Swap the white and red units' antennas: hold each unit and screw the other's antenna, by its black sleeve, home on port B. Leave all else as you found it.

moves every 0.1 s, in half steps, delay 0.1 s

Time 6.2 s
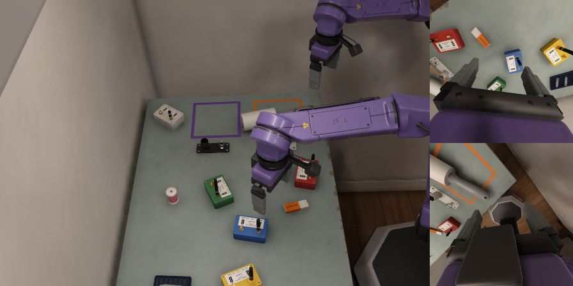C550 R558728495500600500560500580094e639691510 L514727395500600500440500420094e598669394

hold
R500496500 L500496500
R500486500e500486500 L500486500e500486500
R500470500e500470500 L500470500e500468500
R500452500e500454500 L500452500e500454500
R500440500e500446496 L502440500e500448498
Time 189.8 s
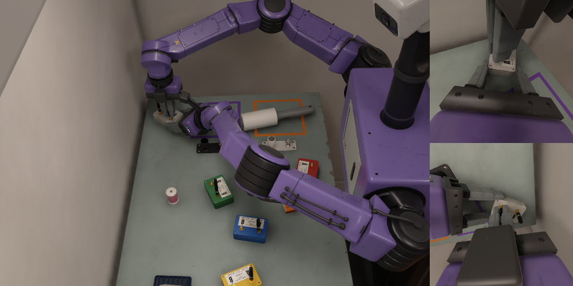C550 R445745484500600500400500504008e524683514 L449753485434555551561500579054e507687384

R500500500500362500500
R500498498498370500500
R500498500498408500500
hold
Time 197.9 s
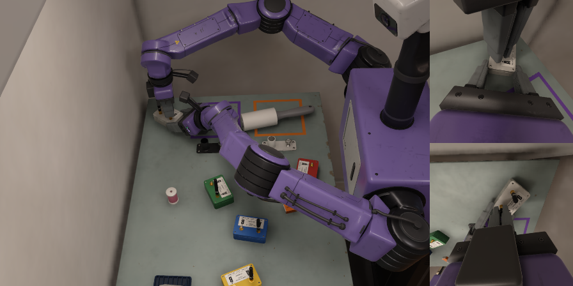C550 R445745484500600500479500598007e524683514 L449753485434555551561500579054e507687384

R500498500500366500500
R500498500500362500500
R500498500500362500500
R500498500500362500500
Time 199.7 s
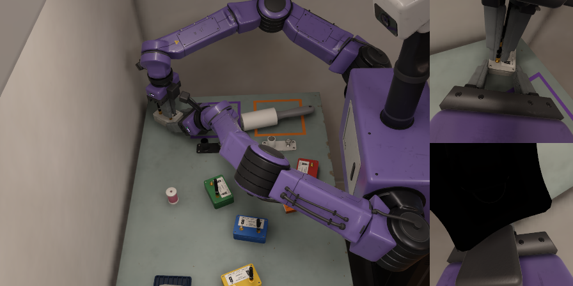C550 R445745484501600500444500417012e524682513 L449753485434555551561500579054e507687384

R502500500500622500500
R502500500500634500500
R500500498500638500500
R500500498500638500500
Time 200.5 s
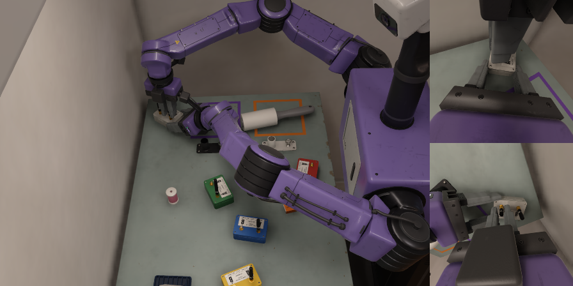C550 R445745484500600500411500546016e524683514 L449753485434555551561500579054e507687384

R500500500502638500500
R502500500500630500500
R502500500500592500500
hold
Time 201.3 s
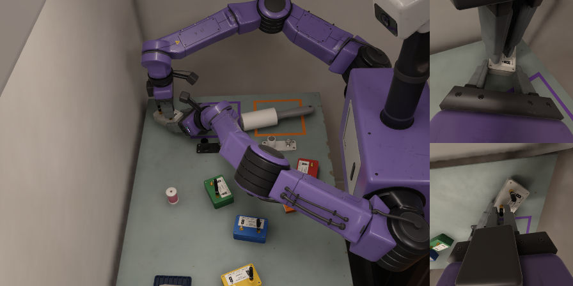C550 R445745484500600500494500600008e524683514 L449753485434555551561500579054e507687384

hold
R500500500500492500500
R500500500500454500500
R500500500500410500500
R500498500500378500500
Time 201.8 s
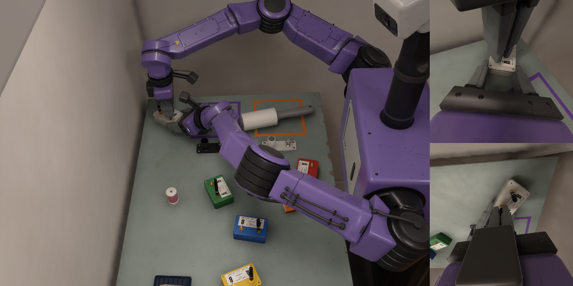C550 R445745484500600500486500599007e523683514 L449753485434555551561500579054e507687384

R500498500500366500500
R500498500498362500500
R500500500498362500500
R500500500500362500500
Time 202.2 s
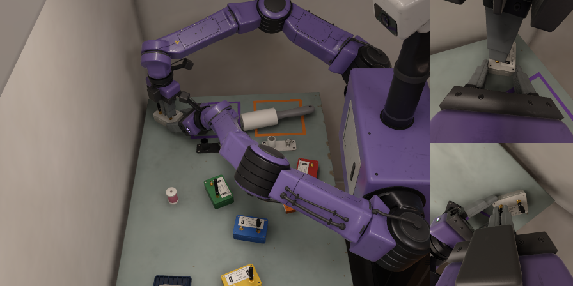C550 R445745484500600500421500562007e524683514 L449753485434555551561500579054e507687384

R500500500500362500500
R500500500500362500500
R500498500500362500500
R500498500500362500500
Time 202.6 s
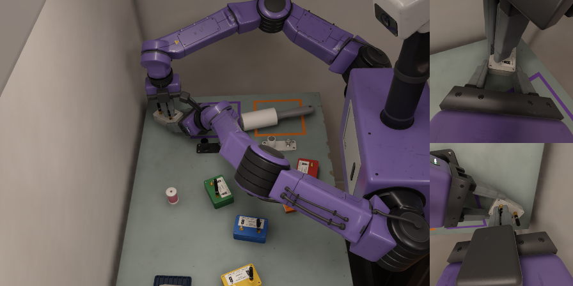C550 R445745484501600500401501483007e523682513 L449753485434555551561500579054e507687384

R500498500498370500500
R500498500498408500500
hold
hold
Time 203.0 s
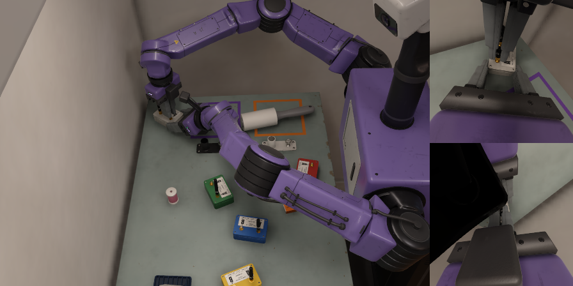C550 R445745484501600500440500420007e523682513 L449753485434555551561500579054e507687384

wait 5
R502498500
hold
hold
hold
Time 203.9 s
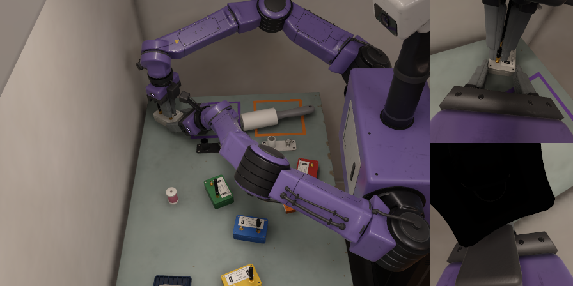C550 R445745484500600500445500417007e524682513 L449753485434555551561500579054e507687384

R500498498500546500510
R500498498502592500508
R502498500502626500500
R502500500500634500500
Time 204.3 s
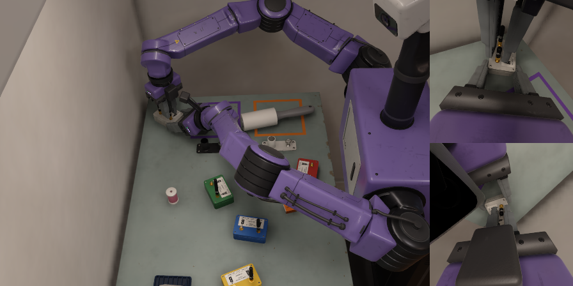C550 R445745484500600500421500439015e524682513 L449753485434555551561500579054e507687384

R500500500500638500500
R500500500500638500500
R500500498500638498500
R500500498500638500500
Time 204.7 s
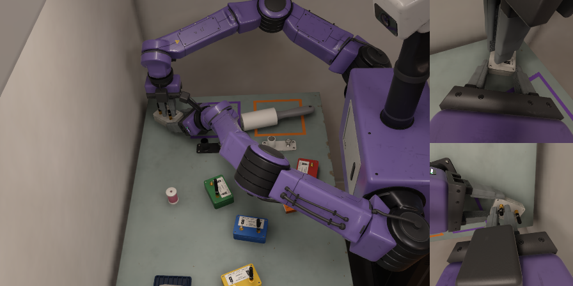C550 R445745484500600500401500516015e524682514 L449753485434555551561500579054e507687384

R500500500500638500500
R502500500500638500500
R502500500500638498500
R500500500500630498500
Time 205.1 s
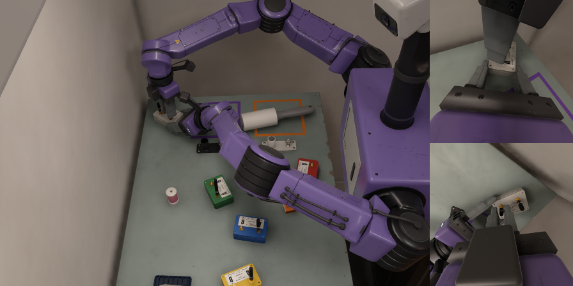C550 R445745484500600500446500584015e524683514 L449753485434555551561500579054e507687384

R500500500500592500500
hold
R500498500500514500500
R500498500500502500484
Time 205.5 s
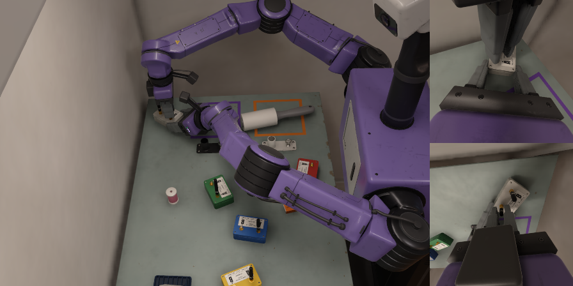C550 R446745484500600500494500600015e524684514 L449753485434555551561500579054e507687384

hold
hold
hold
R500500500500492500500
R500500500500454500500
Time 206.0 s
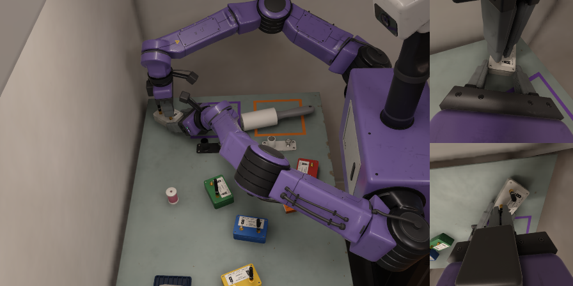C550 R445744484500600500494500600007e524683514 L449753485434555551561500579054e507687384

R500500500500410500500
R500500500500378500500
R500500500500366500500
R500500500500362500500
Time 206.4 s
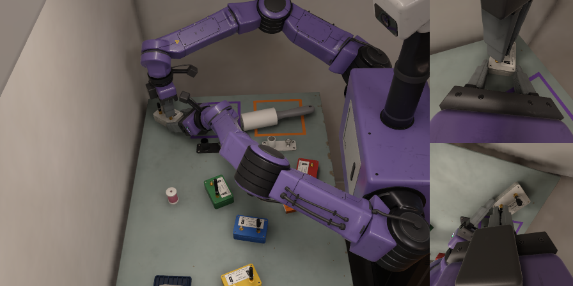C550 R445744484500600500453500588007e524683514 L449753485434555551561500579054e507687384

R500500500500362500500
R500500500500362500500
R500500500500362500500
R500500500500362500500
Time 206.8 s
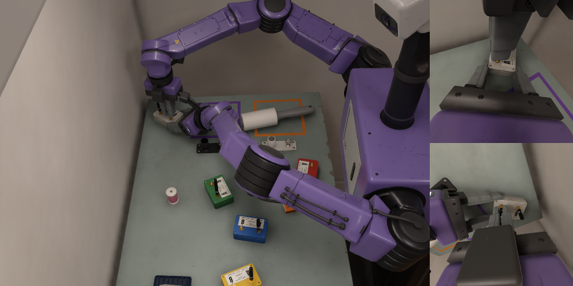C550 R445744484500600500403500525007e523683513 L449753485434555551561500579054e507687384

R500500500498362500500
R500500500498362500500
R500500500500370500500
R500500500500408500500
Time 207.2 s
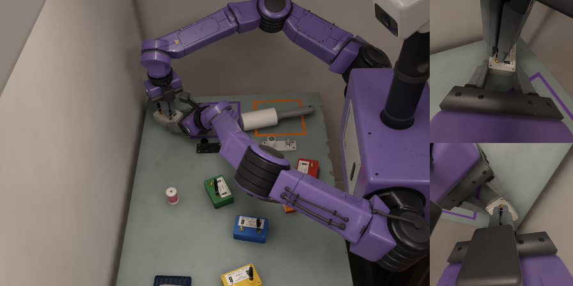C550 R445744484501600500417500445007e524682513 L449753485434555551561500579054e507687384

hold
hold
hold
hold
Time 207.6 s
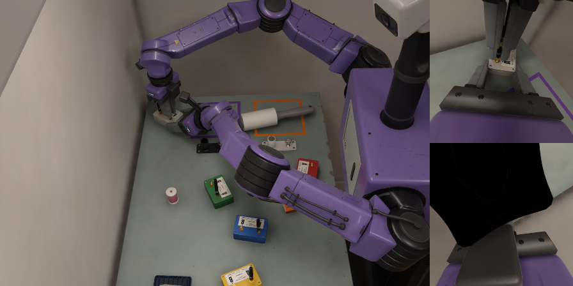C550 R445744484501600500445500417007e524682513 L449753485434555551561500579054e507687384

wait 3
R500502500
hold
hold
R500502500500546500510
R500502500500592500508
R500502500500626500500
R500498500500636500500
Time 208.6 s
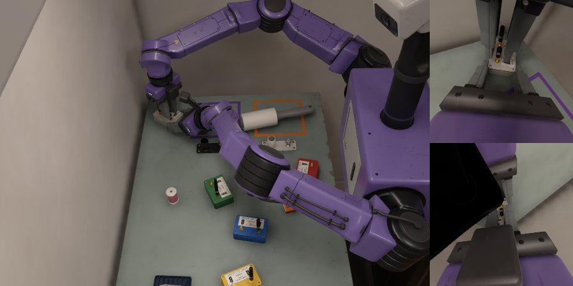C550 R445745484501600500428500431016e524682513 L449753485434555551561500579054e507687384

R502498498500638500500
R502498498502638500500
R502500498502638500500
R500500500500638500500
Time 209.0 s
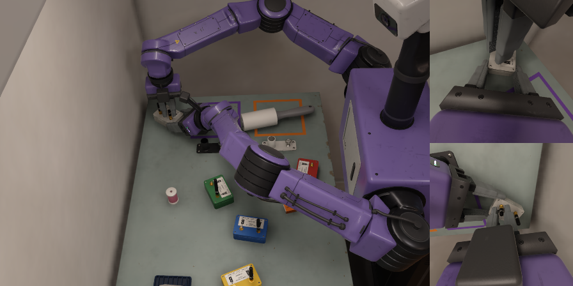C550 R445745484500600500400500506015e524683514 L449753485434555551561500579054e507687384

R500500500500638500500
R500500500500638500500
R500500500500638498500
R500500500500630500500e500496498
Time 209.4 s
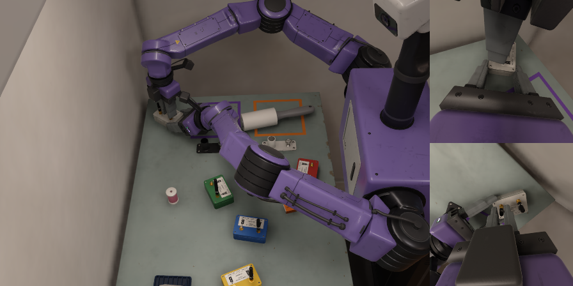C550 R445745484500600500438500578015e524683514 L449753485434555551561500579054e507687384

R500500500500590500500
R500498500500546500500
R502500500
R500500500500504500484
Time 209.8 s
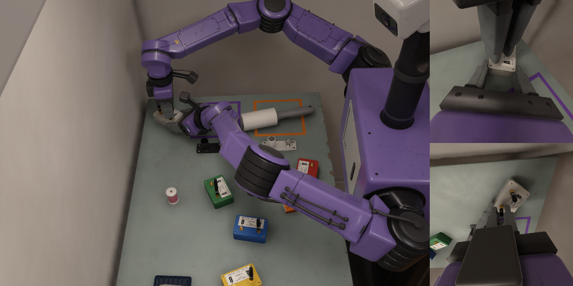C550 R445745484500600500493500600015e524683514 L449753485434555551561500579054e507687384

R502500500500500500500
hold
hold
R500500500500492500500
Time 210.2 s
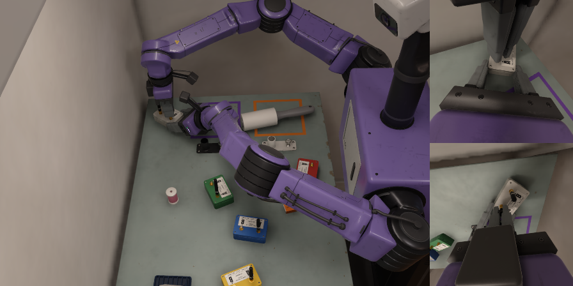C550 R445745484500600500494500600008e524683514 L449753485434555551561500579054e507687384

R500500500500454500500
R500500500500410500500
R500500500500378500500
R500500500500366500500
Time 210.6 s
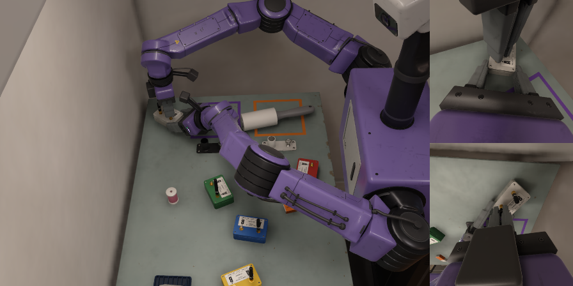C550 R445745484500600500471500596008e524683514 L449753485434555551561500579054e507687384

R500500500500362500500
R500500500500362500500
R500500500500362500500
R500498500500362500500
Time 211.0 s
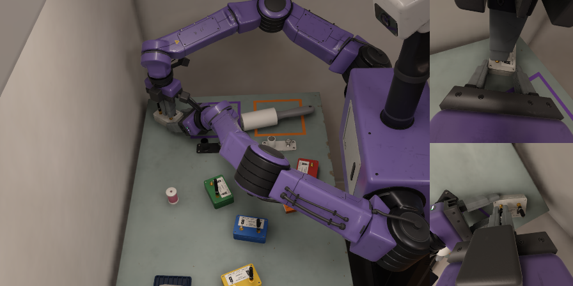C550 R445745484500600500410500544008e524682513 L449753485434555551561500579054e507687384

R500498500498362500500
R500496500498362500500
R500494500500362500500
R500494500500370500500
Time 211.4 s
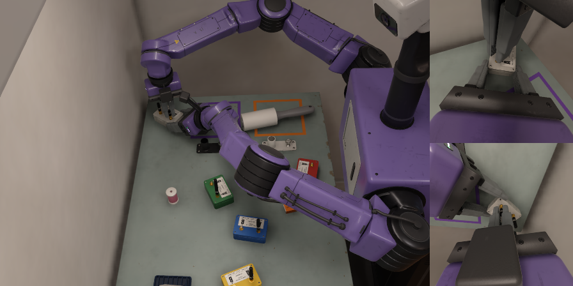C550 R445745484501600500407500463008e524682513 L449753485434555551561500579054e507687384

R500496500500408500500
R502496498
hold
hold
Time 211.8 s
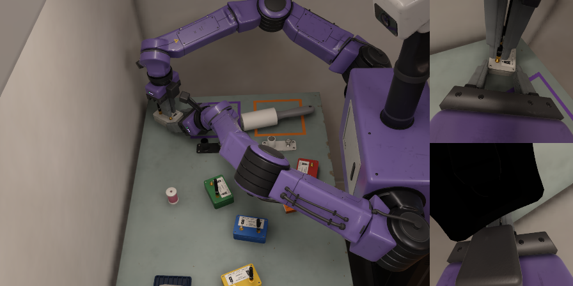C550 R445744484501600500444500417008e524681513 L449753485434555551561500579054e507687384

R500500500
hold
hold
R500494500 L500498500500500500520
R500488500
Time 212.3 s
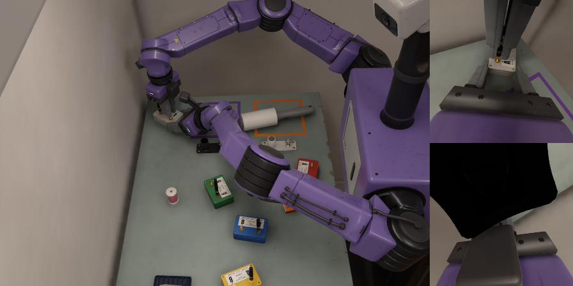C550 R445744484501600500445500417008e524681513 L449753485434555551561500579054e507687384

R500480500
R500474500 L502498500
R500466500 L509486493
R500458498 L517468488
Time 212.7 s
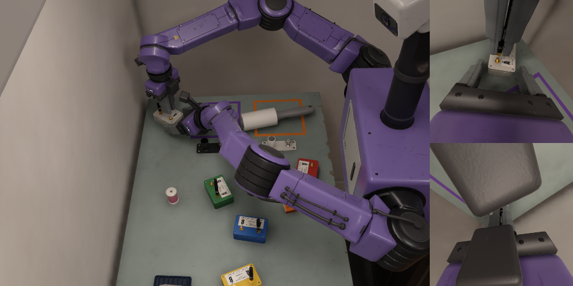C550 R445740484501600500445500417008e524680512 L449753485434555551561500579074e507687384

R502442498 L526442479
R504430498 L534422476e508440463
R517428492 L543418471
R532440484 L555426468
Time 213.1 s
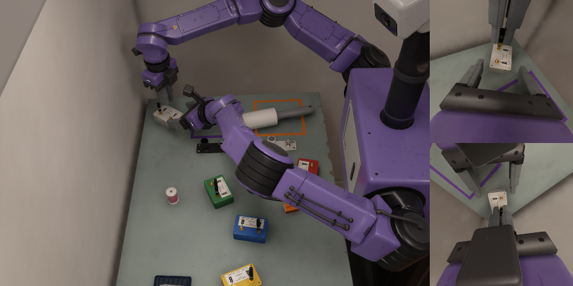C550 R446730484501600500445500417008e525676511 L453743481434554551561500579074e508679380

R550462476 L563452467
R557480473 L565474469
R553492474500498500500 L555492474
R542498479 L542500479e504484481
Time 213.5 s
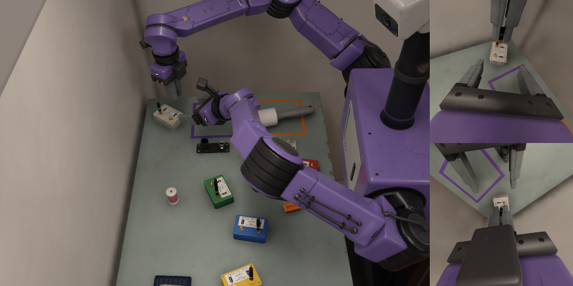C550 R454724480500600500445500417008e530672514 L464734476434554551561500579074e511669373

R529500487 L526502485
R517500492 L517502490
hold
hold
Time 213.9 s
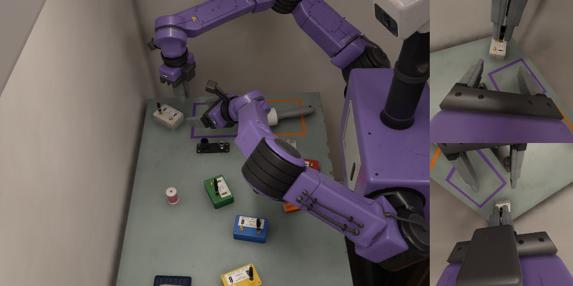C550 R459723478500600500445500416008e533670517 L469734473434554551561500579074e511667370

hold
L500500500
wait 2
B495500500
B486500500
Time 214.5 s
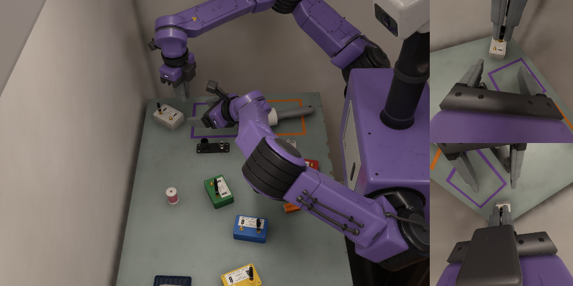C550 R459723478500600500445500416008e533670517 L469735473434555551561500579074e512667370

B475500501
B465500501
B455500501
B448500501
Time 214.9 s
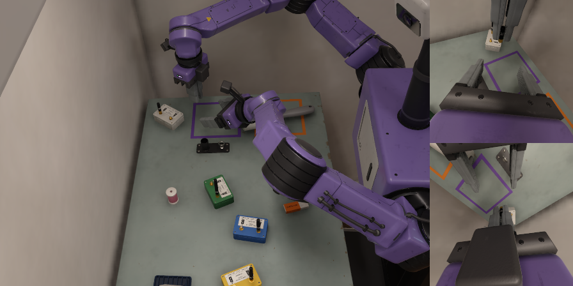C550 R470724477501600500445500416008e542670516 L480735472434555551561500579074e521667369

B441500501
B436500501
B432500501
B430500501
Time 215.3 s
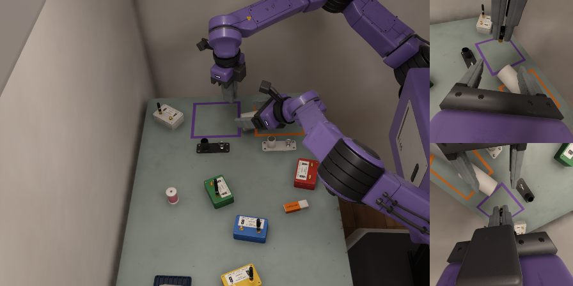C550 R495724474500600500446500416008e566670514 L506735470434555551561500579074e545667367

B430500501
B431500502
B434500502
B438500501
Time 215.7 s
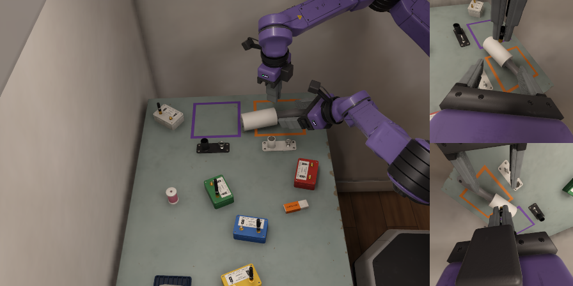C550 R525723471500600500446500416008e595670511 L535734467433555551561500580074e574667365

B444500501
B452500501
B461500501
B470500500
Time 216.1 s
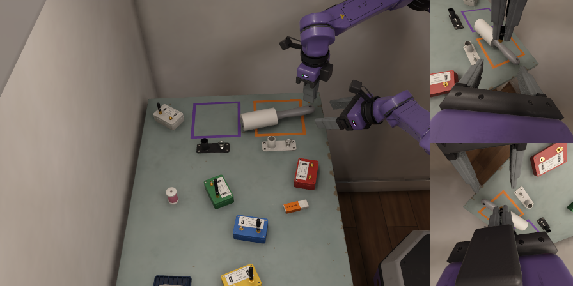C550 R547723469500600500446500416008e618670509 L557734465433554551560500580074e599667362

B480500500
B490500500
hold
hold
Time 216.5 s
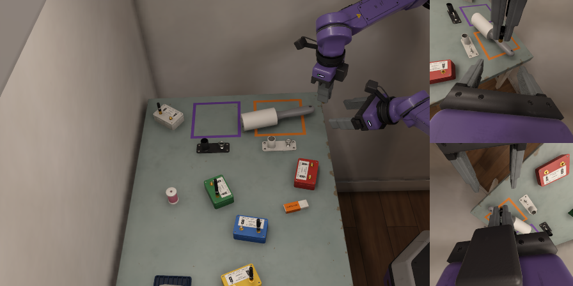C550 R554723468500600500446500416008e628670508 L565734464433554550560500580074e608667362

hold
hold
hold
hold
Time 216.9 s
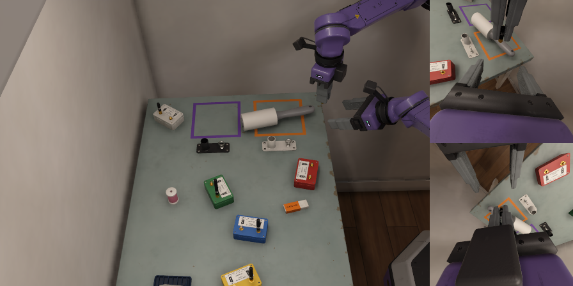C550 R554723468500600500446500416008e627670508 L564734464433555550560500580074e608667362

hold
R497502494500492500500 L500500496500498500520
R497502490500480500500 L499500490
R496504480500466500500 L496502484500496500500
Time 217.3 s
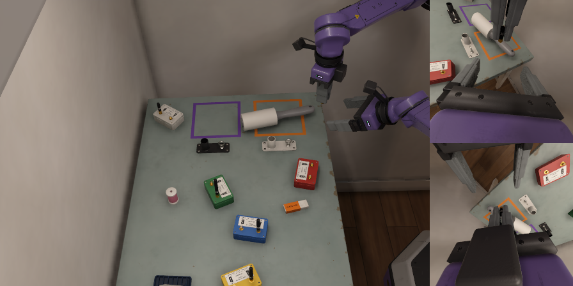C550 R554724468500600500448500414008e627670508 L564735464433555550560500580094e608667362

R493504475500454500500 L494504479502494500500
R490506467500442500500 L491506473502492500500
R490508463500432502500 L490506469500492502500
R490508461498428502500 L490506467500490502500
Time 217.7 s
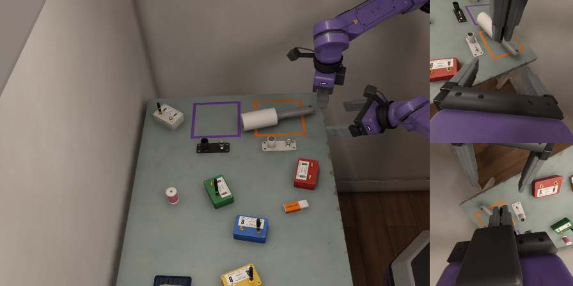C550 R552725464501600500475500403008e625670506 L563735460431554548557500582094e608666360

R490510461498426502500 L490504467500490500500
R488510461500426500500 L490504467500490500500
R488510461500426500500 L490506467500490500500e496500482
R487508459500426500500 L490506465500490502500
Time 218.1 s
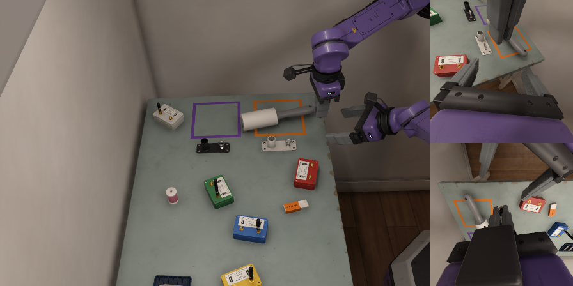C550 R550726457500600500520500402008e622671502 L561736454428554544552500585094e608665357

R489510459500426500500 L490506465500490500500
R489508459500426500500 L490506467500490502500
R490508461500426500500 L488506467500490500500
R488508461498424500500 L488506467500490502500
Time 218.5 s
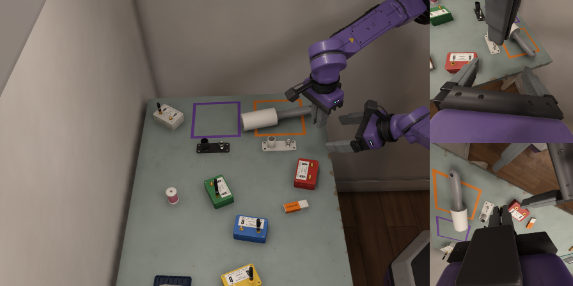C550 R548728450500600500561500420008e619672496 L559737448425553540547500588094e607665355

R488510461498424500500 L488504465500490500500
R488510461500426502500 L490506467500490502500
R490510461500426502500 L490506467500490500500e496502484
R490510461500426502500 L488506467500490502500
